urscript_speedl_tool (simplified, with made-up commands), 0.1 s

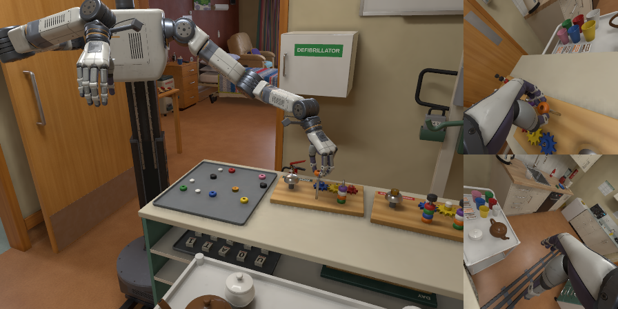R -332 193 875, 0 100 0, 12 0 -99, 96, tips 15 -12 123, 21 106 124, 4 106 125, -13 107 122, -28 104 102. L 291 509 1048, -1 100 0, -49 0 87, 22, tips 15 -29 124, 24 -66 125, 6 -65 125, -10 -43 56, -22 -42 51. Base. Camera 640, -1 39 92, 100 2 0

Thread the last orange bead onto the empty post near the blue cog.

right: speedl(in_tool([0.000, 0.000, 0.000, 0.00, 0.00, 0.00]), a=5)
right: rq_move(0)
right: set_thumb([0.000, 0.000, 0.000])
right: set_index([0.000, 0.000, 0.000])
right: set_middle([0.000, 0.000, 0.000])
right: set_ring([0.000, 0.000, 0.000])
right: set_little([0.000, 0.000, 0.000])
left: speedl(in_tool([0.000, 0.000, 0.000, 0.00, 0.00, 0.00]), a=5)
left: rq_move(237)
left: set_thumb([0.000, 0.000, 0.000])
left: set_index([0.000, 0.000, 0.000])
left: set_middle([0.002, -0.012, 0.007])
left: set_ring([0.000, 0.000, 0.000])
left: set_little([0.000, 0.000, 0.000])
set_base([0.000, 0.000, 0.00])
